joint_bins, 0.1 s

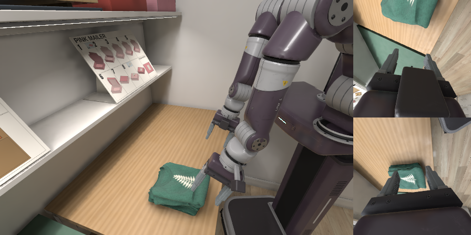R joints -40 3 66 89 -56 12 29, 361 12 951, 30 3 -95, -86 44 -26, 69. L joints 11 21 41 110 -4 -20 -116, 445 261 952, 46 7 -88, -84 34 -42, 70. Torso joints 798. Base. Camera 521 579 1410, 1 -86 -52, -100 1 -4

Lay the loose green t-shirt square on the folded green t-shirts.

done
